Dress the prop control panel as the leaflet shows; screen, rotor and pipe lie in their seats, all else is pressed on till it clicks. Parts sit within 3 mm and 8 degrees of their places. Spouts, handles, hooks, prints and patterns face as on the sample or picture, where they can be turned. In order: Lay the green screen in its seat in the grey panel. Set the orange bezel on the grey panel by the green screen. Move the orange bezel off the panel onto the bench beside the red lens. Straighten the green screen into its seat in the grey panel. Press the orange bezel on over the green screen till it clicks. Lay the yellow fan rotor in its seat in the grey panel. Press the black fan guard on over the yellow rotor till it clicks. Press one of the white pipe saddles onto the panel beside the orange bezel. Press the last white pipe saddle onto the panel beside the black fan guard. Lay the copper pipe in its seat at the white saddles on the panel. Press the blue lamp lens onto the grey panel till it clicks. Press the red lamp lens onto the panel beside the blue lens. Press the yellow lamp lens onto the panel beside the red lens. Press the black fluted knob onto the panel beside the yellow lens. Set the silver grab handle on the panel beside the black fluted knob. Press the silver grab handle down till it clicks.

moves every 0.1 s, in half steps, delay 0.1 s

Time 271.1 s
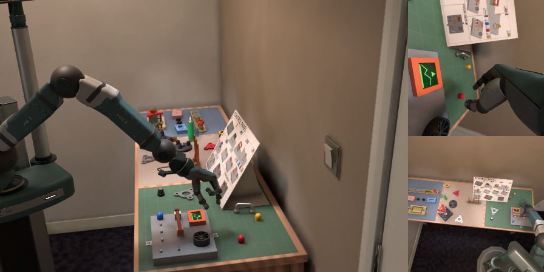C521 R499683574528587459582500557018t515524624i516570625m506544574e396577575

R516506492
R537512482500502500500
R560520474500504500500
R572524468500506500500
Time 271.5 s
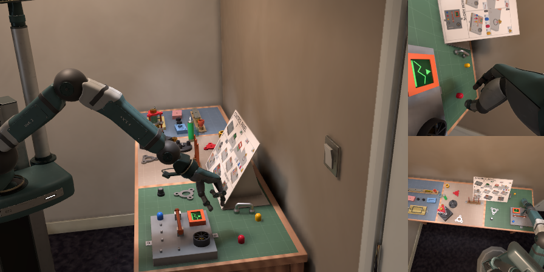C521 R504684572528587458583500556018t515524624i516570625m506544574e398579575

R573532464500506500500
R566538467
R543540478500504498500
R519538490500502498500
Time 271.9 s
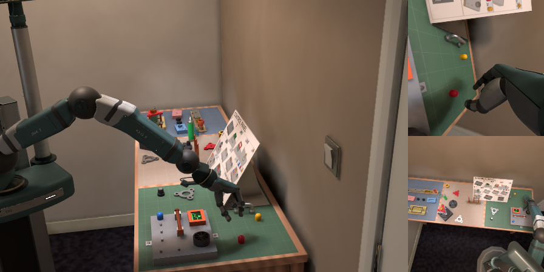C521 R518691565526587457585501553018t515524624i516570625m506544574e407593572

R505524497
hold
hold
R498500501
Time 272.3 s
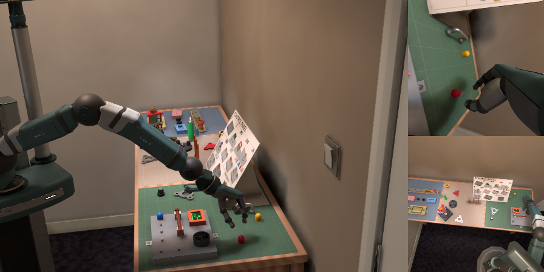C521 R519695564526587457585500552018t515524624i516570625m506544574e410598572

hold
hold
hold
R505520497
R511540497
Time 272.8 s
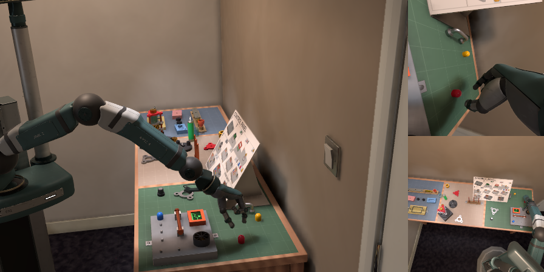C521 R519695565526587457585500552018t515524624i516570625m506544574e410598572

R512552495
R509548496
R504540499
R502534500
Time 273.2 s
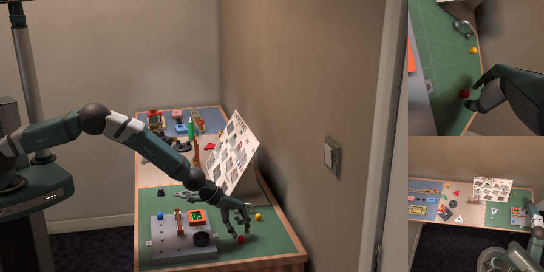C521 R521705564526587457585500552018t515524624i516570625m506544574e413605571

R500520500
hold
hold
hold
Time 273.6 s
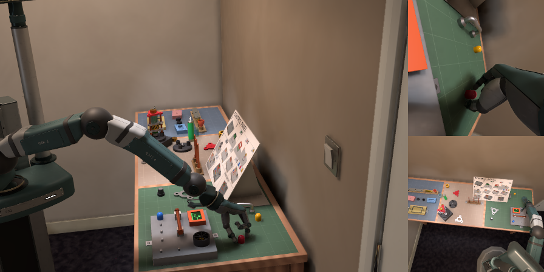C521 R521709564526587457585500552018t515524624i516570625m506544574e414609571

Rt500504500i500496500
hold
Rt500504500
Rt500504500i500496500
Ri500496500
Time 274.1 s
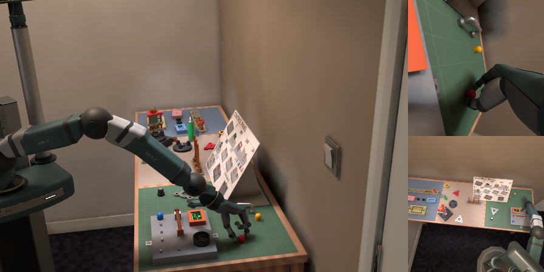C521 R521709564526587457585500552013t516528624i516566625m506544574e414609571

Rt500503500i500496500
Rt500504500i500496500
Rt500503499i500497499
Rt501508498i501492498m500500497
Rt501512496i502488496
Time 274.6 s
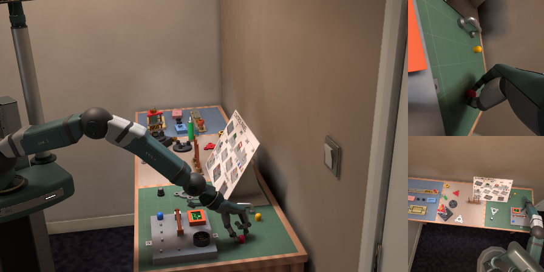C521 R521709564526587457585500552009t515530624i516564626m506544574e414609571

Rm500500497
Rt501513496i502488496m500500497
Rt501512497i501488496m500500497
Rm500500497
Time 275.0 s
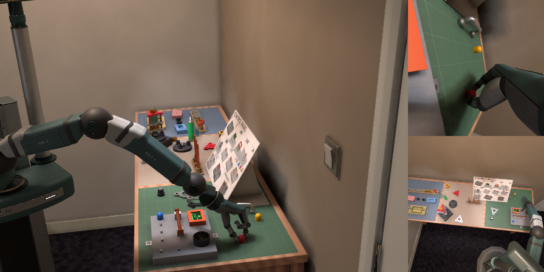C521 R521709564526587457585500552007t516531624i516562625m506544570e414609571

Rm500500497
R500496500t501516495i502485495m500500497
R500476500t502526490i504475490m500500497
R498452501t504532486i506470486m500500497
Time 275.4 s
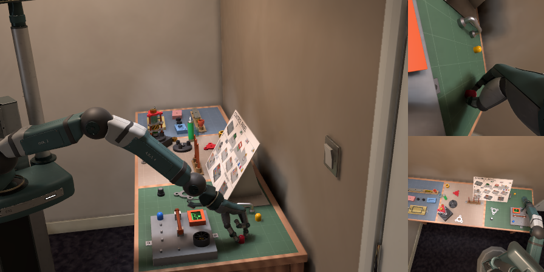C521 R521709564526587457585500552007t515531624i515562625m506544567e414609571

R486426505i503470485m500501498
R470414511t508530487i498471485m500501498
R443430521500498500500t510531487
R419456529500496500500t510531486
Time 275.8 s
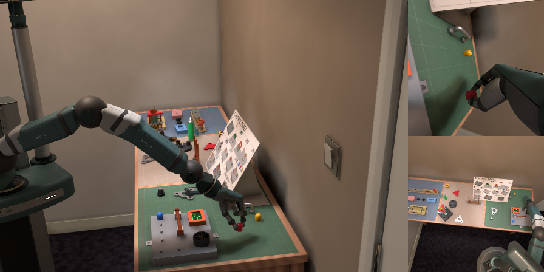C521 R519696565526587458585500552006t511532624i517561625m506545564e410597572

R404476532500496502500
R399484533501496502500
R397490532501496502500
R396490530500496502500
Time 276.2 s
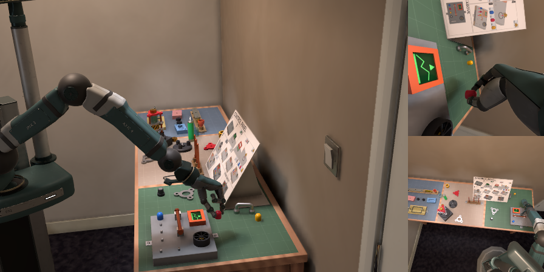C521 R500689571528587459584499555007t514532624i517561625m506545563e399581574

R396490528500494502500
R397490526
R395490525502496500500t507532486i504471486
R395492524502496500500
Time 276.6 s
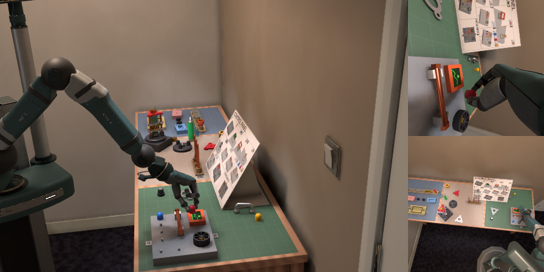C521 R479687577529587460581500558007t515531624i517561625m506545563e388570577

R396494520500494502500
R405502518
R436520511500498502500
R468536506
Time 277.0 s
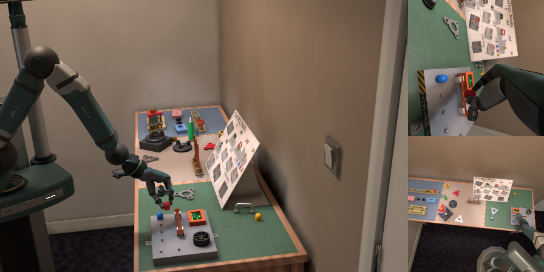C521 R458685581531587461579499561007t517531624i516561625m506545563e377562578

R491530502500500502500
hold
R500500500500500500500
hold
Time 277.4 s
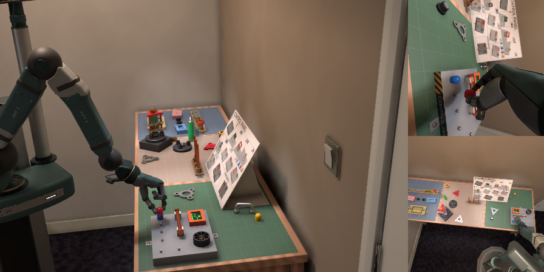C521 R454691582530587462579500561007t517531624i516561625m506545563e380563578

R500500500
hold
hold
R501518496
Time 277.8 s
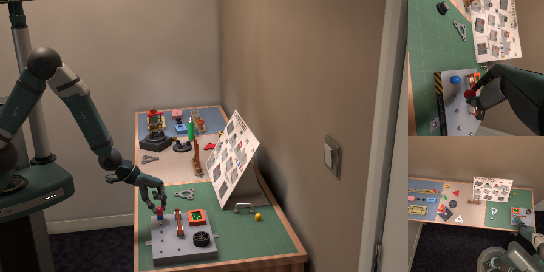C521 R454691582530587462579500561007t517531624i516561625m506545563e380563578

R502538492500502500500
R502544492
R501536494
R500530498
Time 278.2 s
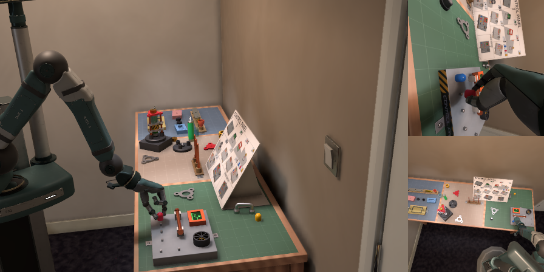C521 R454696581530587461580500561007t517531624i516561625m506545563e385567578

R500526500
R500516500
hold
hold
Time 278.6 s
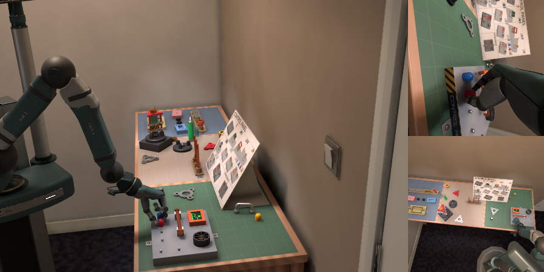C521 R454701581530587461580500561007t517531624i516561625m506545563e389570579

hold
hold
R500512500
R500524500
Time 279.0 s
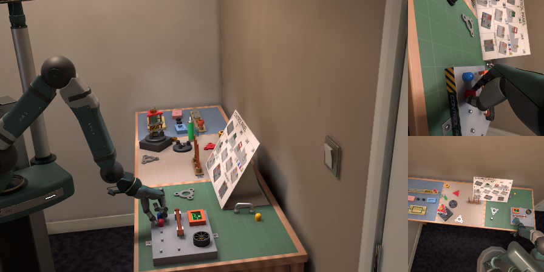C521 R454701581530587461580500561007t517531624i516561625m506545563e389570579

R500532500
R500538500t503531486
R502538500
hold
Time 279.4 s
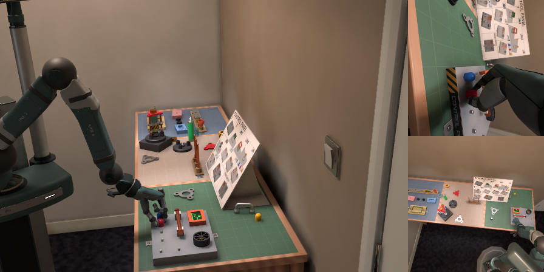C521 R454702581531587461580498561007t514531624i516561625m506545563e391572579

R502536499
hold
R502532499
R502522499
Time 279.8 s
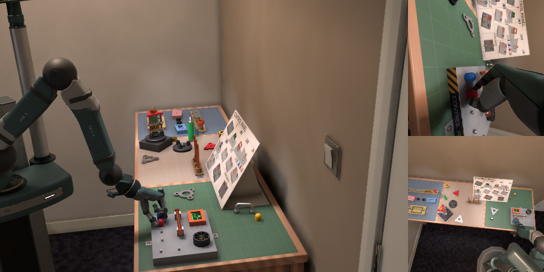C521 R454703581532587461580498561007t512531623i516561624m506545563e391572579

R502512499
R503502497
R500494498
R500494498
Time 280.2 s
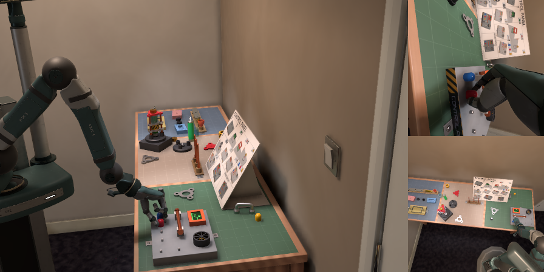C521 R454702581530587461580499561007t514531623i516561624m506545563e389571579

hold
hold
Rt502517495i502484495
R500496498t499500500i500499500
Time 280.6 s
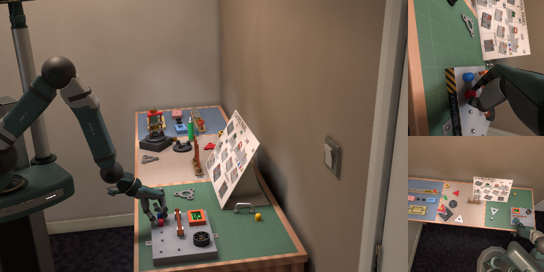C521 R454702581530587461580500561007t515531624i517561625m506545563e389571579

Rt500498500i500502500
Rt500496500i500504500
Rt500495500i500506500m500500502
Rt500495500i499507500m500500506
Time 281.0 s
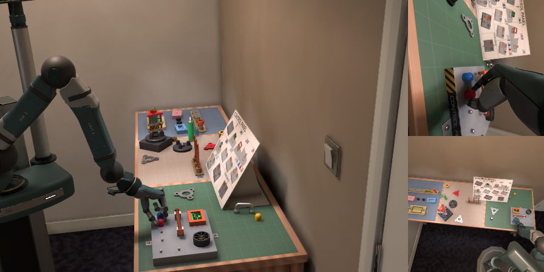C521 R454701581530587461580500561012t515528624i516563625m506545563e389570579

Rt500497500i499504500
Rm500500506
Rm500499505
hold
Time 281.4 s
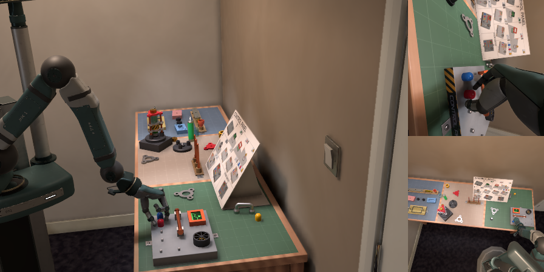C521 R454701581530587461580500561018t515524624i516569625m506545569e389570579

Rm500499503
Rm500500502
hold
hold
R500476500
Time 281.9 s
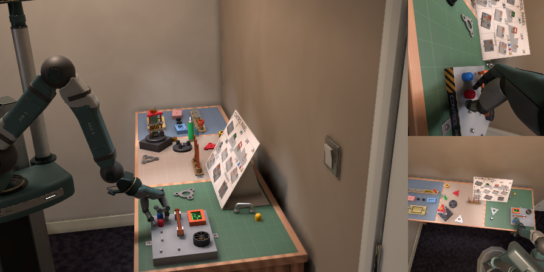C521 R454701581530587461580500561018t515523624i516569625m506543574e389570579

R502448500502502500500
R514426501506508499500
R533424500513514499500
R551448500518520500500
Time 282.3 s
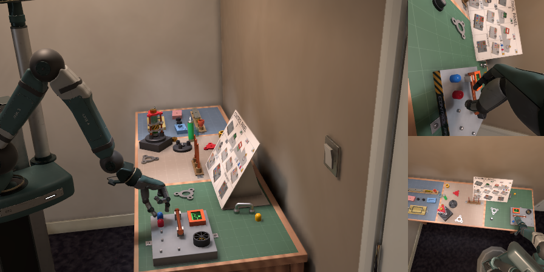C521 R456690581529588463581498558018t515523624i516569625m506544574e382565578

R562476501524526502500
R565496502526528502500
R567502502527528500500
R567504502527526498500
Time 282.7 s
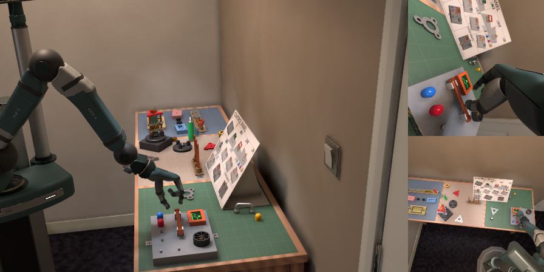C521 R468686582521594474591491541018t515523624i516569625m506544574e381564577

R567504502527526498500
R565504504527526498500
R565502504527526500500
R565502502527526498500
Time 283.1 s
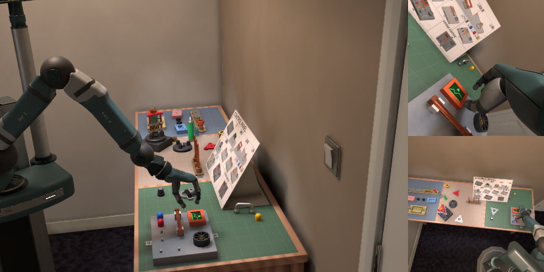C521 R482687583518598489597485521018t515523624i516569625m506544574e389570577

R565504502527526498500
R565504502527526498500
R567504502527526498500
R565504502527526498500
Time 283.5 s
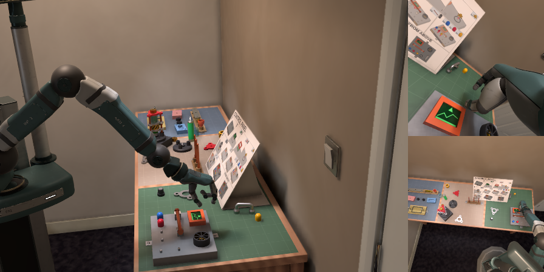C521 R496688585517598504599483499018t515523624i516569625m506544574e396577577

R565504502527526498500
R565504502527526498500
R565506502527526498500
R565506504527526498500
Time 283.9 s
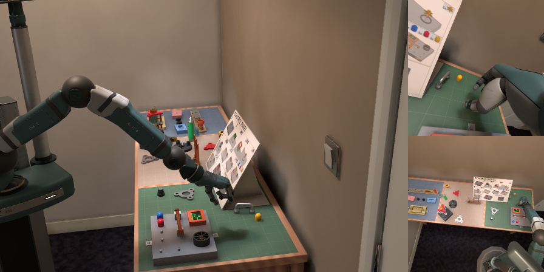C521 R510688586519596520596486477018t515523624i516569625m506544574e402585576

R565506504529526499500
R565504504527526498500
R565506502527526498500
R565508502527526498500
